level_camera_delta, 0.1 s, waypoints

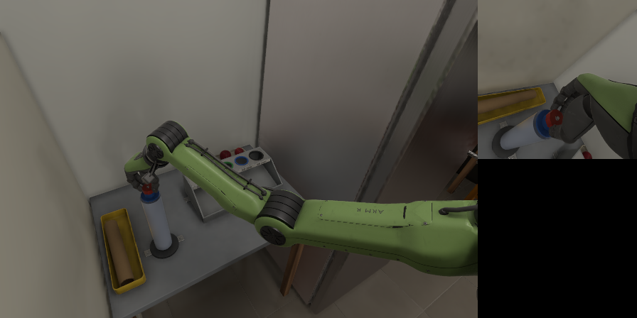R -236 526 502, 4 99 11, -92 0 40, 23, tips 12 27 124, 24 65 125, 5 65 124, -10 42 56. Base. Camera 813, 1 64 77, 100 -2 0

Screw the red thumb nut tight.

R500499501494509503485t507536484i497483494m501483493r500500501 B500500500
